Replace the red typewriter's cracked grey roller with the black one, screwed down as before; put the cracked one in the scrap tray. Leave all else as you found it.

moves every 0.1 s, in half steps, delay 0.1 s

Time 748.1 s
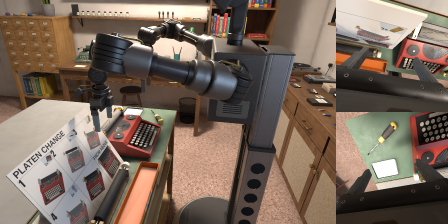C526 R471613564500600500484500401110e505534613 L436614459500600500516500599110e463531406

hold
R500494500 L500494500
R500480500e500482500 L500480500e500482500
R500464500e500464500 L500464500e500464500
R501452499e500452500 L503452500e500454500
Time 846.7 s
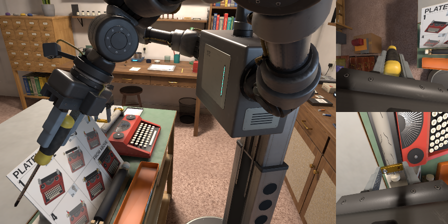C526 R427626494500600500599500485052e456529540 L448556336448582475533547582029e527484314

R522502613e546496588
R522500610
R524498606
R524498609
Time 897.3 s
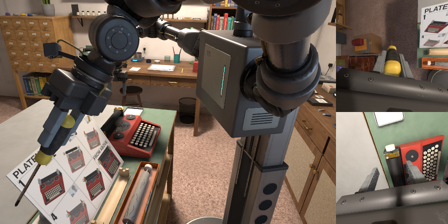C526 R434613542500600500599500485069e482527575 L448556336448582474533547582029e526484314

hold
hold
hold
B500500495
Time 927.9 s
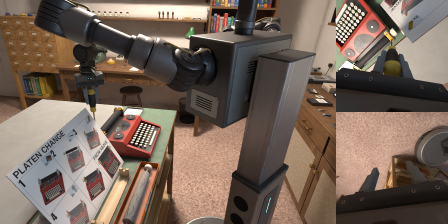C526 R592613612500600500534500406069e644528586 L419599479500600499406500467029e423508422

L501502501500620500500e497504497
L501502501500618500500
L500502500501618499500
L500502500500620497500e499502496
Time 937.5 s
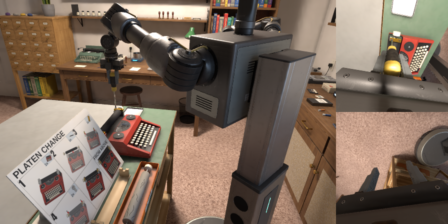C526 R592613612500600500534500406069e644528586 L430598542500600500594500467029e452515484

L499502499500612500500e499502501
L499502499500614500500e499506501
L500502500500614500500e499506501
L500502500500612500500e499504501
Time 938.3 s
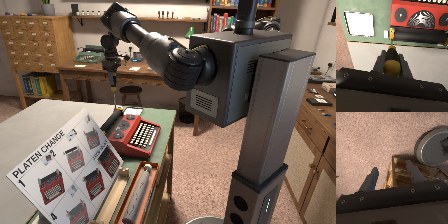C526 R592613612500600500534500406069e644527586 L430598542500600500451500413029e452515484

L500502500500612497500e500502500
L500502500500614497500e500502500
L501502501500614500500e500502500
L501502501500614500500e500502500
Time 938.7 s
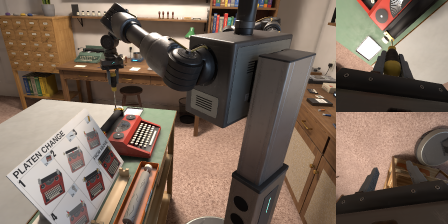C526 R592613612500600500534500406069e644527586 L430598542500600500403500476029e452515484

L501502501500614497500e500502500
L500502500500612497500e499504501
L503502500500612497500e499502499
L501502499500614497500e499502499
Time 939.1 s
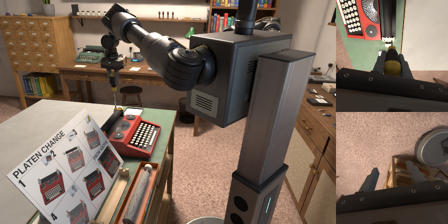C526 R592613612500600500534500406069e644527586 L430598542500600500411500546029e453515484

L503500500500608497500
L503498500500568497500
L503492500
L501488499
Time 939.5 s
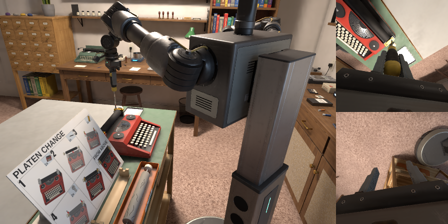C526 R592613612500600500534500406069e644528586 L430598542500600500455500589029e453514484

L501486499500492497500
L499492499500452500500
L500496500500408500500
L500500500499386501500
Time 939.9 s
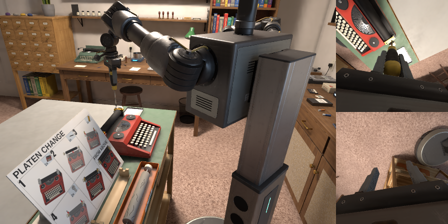C526 R592613612500600500534500406069e644528586 L430596542501600500436501577029e453514484

L499500499499382501500
L500500500500382500500e496510501
L500500500500382500500e497500497
L499498499500382500500e499498499
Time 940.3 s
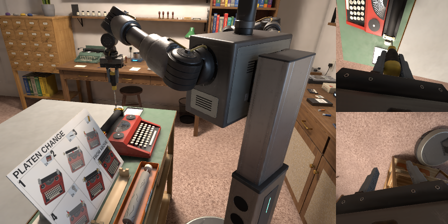C526 R592613612500600500534500406069e644527586 L430597542501600500401501490029e452518485

L499498499500382500500e499502499
L500498500500382500500e499500499
L501500499499382501500e500496497
L501498499499382501500e500496497
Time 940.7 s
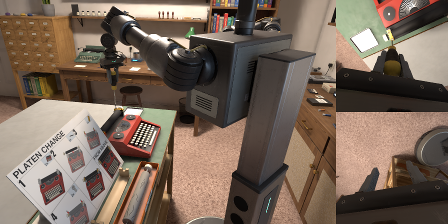C526 R592613612500600500534500406069e644528586 L430596542500600500435501424029e452518484

L500498497500382500500e499500499
L499498499500380500500e499502499
L499500499500380500500e500500500
L500500500500380500500e500498500
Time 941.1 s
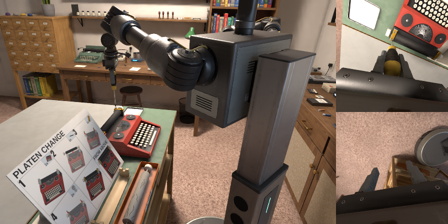C526 R592613612500600500534500406069e644528586 L430596542500600500515500401029e452518484

L501500499500382500500e500498500
L501500499500382500500e501500501
L500500500500380500500e503504503
L500498500500382500500e503496500
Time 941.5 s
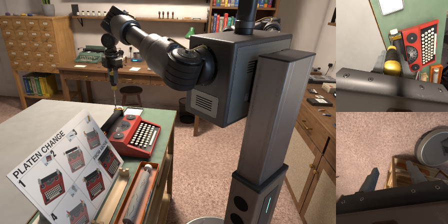C526 R592613612500600500534500406069e644527586 L430597542500600500585500447029e452518484

L500498500500380500500e503500503
L501498499500380500500e501502501
L501500499500388500500e500502500
L501500499500430500500
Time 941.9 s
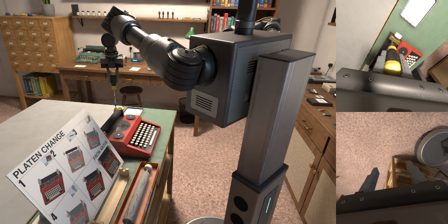C526 R592613612500600500534500406069e644528586 L430596542500600500595500530029e452518485

L500498500500472500500
hold
hold
L500504500
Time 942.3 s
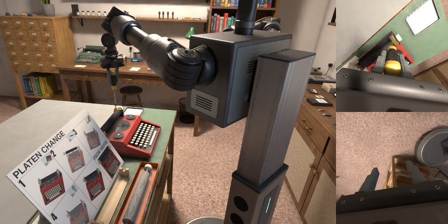C526 R592613612500600500534500406069e644527586 L430596542500600499587501550029e452518485

L500508500
L500510500
L500510500501508499500
L500506500501548499500
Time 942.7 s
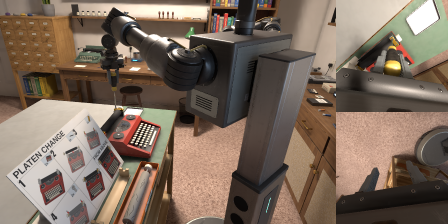C526 R592613612500600500534500406069e644527586 L430598542500600500588500548029e452519485

L501502499500592500500
L501502499500614500500
L500502500500618500500
L500502500499618499500e503498500
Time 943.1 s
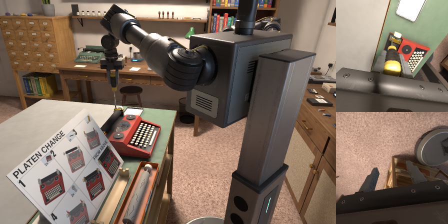C526 R592613612500600500534500406069e644527586 L430598542500600500597501476029e452515483

L500502500499620499500e501504501
L500502500500620500500e499502501
L500502500500618500500e499500499
L499502499500618500500e497502497
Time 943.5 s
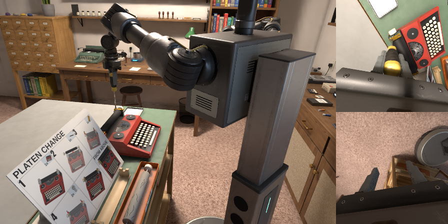C526 R592613612500600500534500406069e644527586 L430598542500600500545500410029e452515484

L500502500500618500500e499502499
L500502500500618500500e499504501
L499502501500620500500
L499502501501620499500e499504501
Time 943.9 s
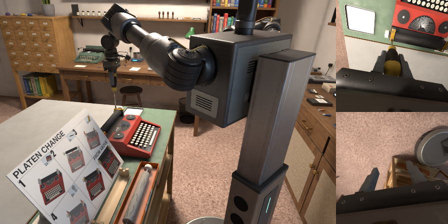C526 R592613612500600500534500406069e644527586 L430598542500600500461500408029e452515484

L500502500500620500500e499506501
L500502500500620500500e500500500
L500502500501618499500e497502500
L500502500501618499500e499502501
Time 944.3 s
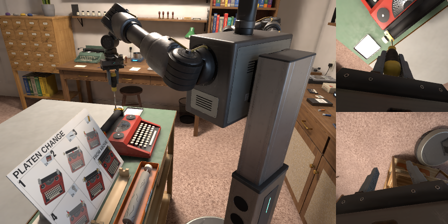C526 R592613612500600500534500406069e644528586 L430599542500600500405500470029e452516484

L500502500501620499500e499502501
L500502500501620499500e499502501
L501502501500618500500e499502499
L501502501500618500500e501500501
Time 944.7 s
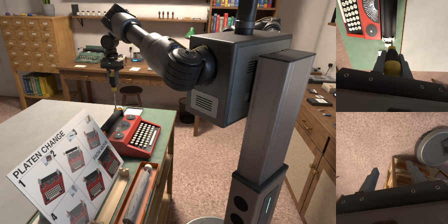C526 R592613612500600500534500406069e644528586 L429599542500600500410500544029e452516484

L501500501500612497500e501500501
L500498500500572497500
L500492500
L501488499
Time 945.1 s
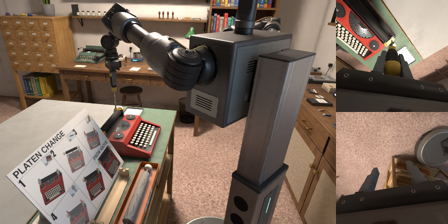C526 R592613612500600500534500406069e644527586 L429598542500600500455500589029e453515484

L503486500500492500500
L501492499500452500500
L500496500500408500500
L496500498500386500500
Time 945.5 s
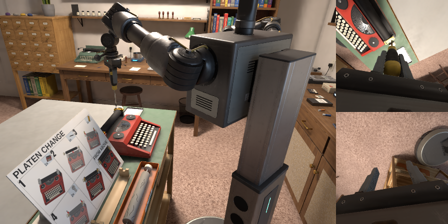C526 R592613612500600500534500406069e644527586 L430596542500600500428500569029e453516484

L497500500500382500500e497514503
L500500497500382500500e499506501
L501498499499380501500e500500497
L501498499500380500500e500498500
